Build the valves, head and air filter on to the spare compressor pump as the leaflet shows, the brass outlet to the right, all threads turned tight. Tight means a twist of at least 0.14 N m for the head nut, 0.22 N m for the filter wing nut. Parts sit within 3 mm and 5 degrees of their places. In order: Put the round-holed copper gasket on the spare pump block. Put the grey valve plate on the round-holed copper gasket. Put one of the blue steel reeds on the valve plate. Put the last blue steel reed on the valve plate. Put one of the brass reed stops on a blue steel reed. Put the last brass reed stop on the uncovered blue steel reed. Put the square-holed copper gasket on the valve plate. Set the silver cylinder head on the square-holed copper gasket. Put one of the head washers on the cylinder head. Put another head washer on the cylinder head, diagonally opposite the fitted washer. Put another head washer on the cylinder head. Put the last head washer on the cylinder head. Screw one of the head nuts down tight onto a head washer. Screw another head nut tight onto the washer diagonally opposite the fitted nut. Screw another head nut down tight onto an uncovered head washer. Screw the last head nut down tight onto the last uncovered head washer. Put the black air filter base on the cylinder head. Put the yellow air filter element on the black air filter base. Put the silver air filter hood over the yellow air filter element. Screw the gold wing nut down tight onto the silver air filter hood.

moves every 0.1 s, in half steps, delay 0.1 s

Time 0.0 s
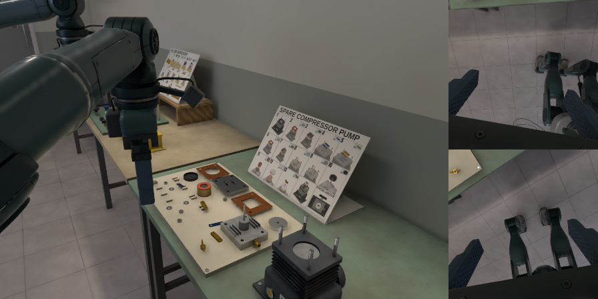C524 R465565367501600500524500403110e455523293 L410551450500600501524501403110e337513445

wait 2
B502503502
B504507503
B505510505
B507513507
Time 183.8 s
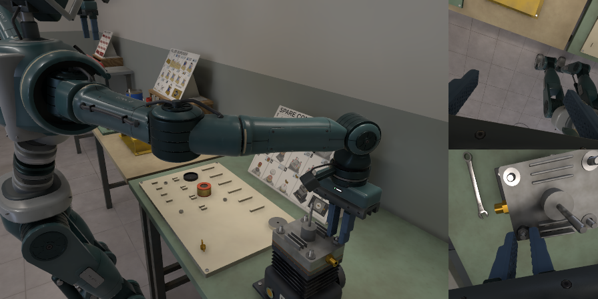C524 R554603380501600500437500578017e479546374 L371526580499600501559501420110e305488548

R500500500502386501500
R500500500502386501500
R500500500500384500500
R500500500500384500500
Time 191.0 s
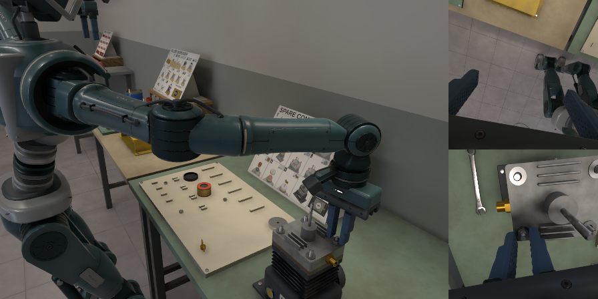C524 R554604380500600500437500578017e479546374 L371526580499600501559501420110e305488548

R500500500500386500500
R500500500500386500500
R500500500500386500500
R500500500500384500500
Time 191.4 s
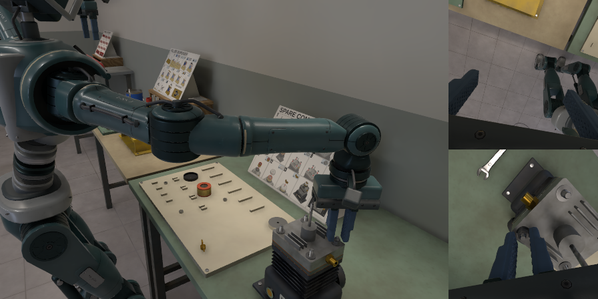C524 R554604380501600500400501507017e479546374 L371526580499600501559501420110e305488548

R500502500500388500500
R500510500502414501500
R500518500502444501500
R500514500500474500500
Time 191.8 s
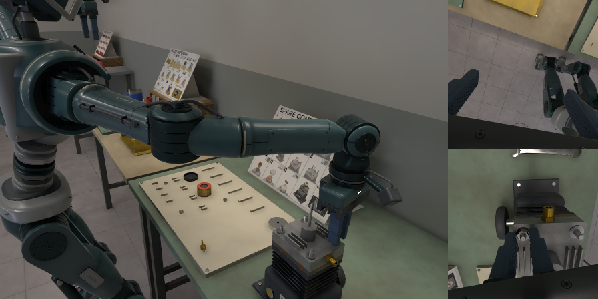C524 R554604380501600501429501429017e479546374 L371526580499600501559501420110e305488548

hold
hold
R500502500500500500483
hold
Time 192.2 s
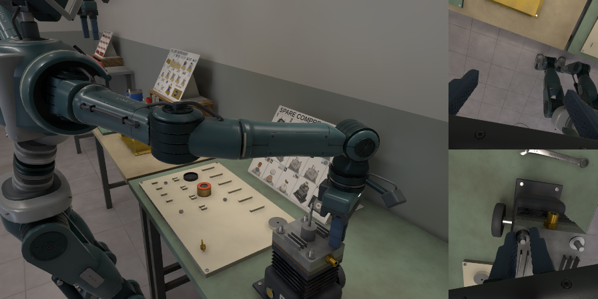C524 R554606380501600501438501421017e479547374 L371526580499600501559501420110e305488548

hold
hold
R501502498500508500500
R501502498500546500500
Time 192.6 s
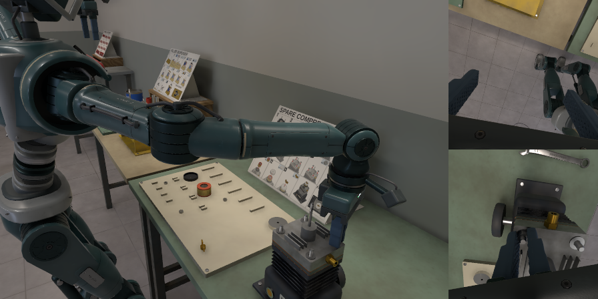C524 R554606380501600501438501421012e479547374 L371526580499600501559501420110e305488548

R501502498500588500500
R500504500500608500500
R500504500500612500500e503494499
R501504498500612500500
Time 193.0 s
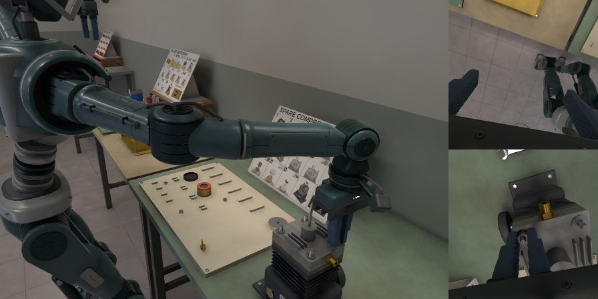C524 R554606380501600501412501453012e479547374 L371526580499600501559501420110e305488548

R499504497500614500500
R499504497500614500500
R498504499500614500500
R498504499500614500500
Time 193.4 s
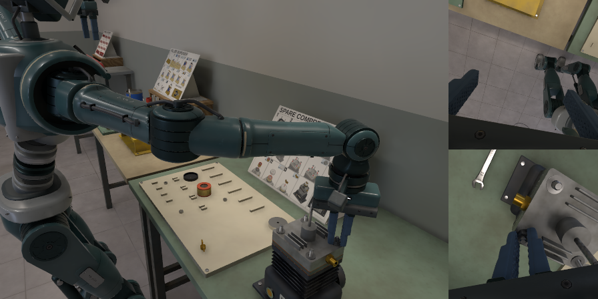C524 R554606380501600500408501540012e479546374 L371526581499600501559501420110e305488548

R498504499500614500500
R498504499500614500500
R498504499502614501500
R498504499502614501500
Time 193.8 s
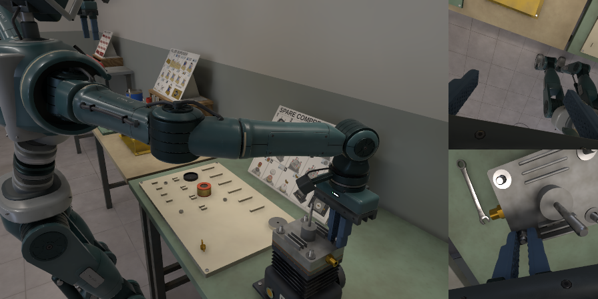C524 R554606380501600500457500590012e479546374 L371526580499600501559501420110e305488548

R498504499499614502500
R498504499499614502500
R498504499500614500500
R498504499502612501500
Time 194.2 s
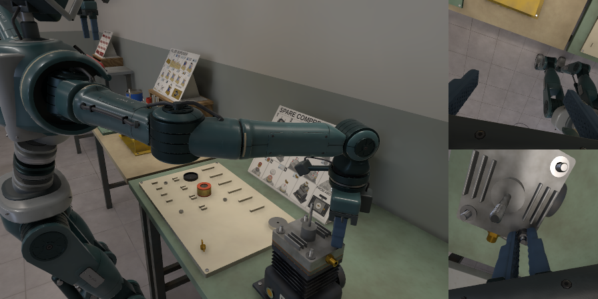C524 R554606380501600500536499593012e479547374 L371526580499600501559501420110e305488548

R500504500502610501500
R500504500500590500500e503492499
R500504500499568502500
R500504500500556500500
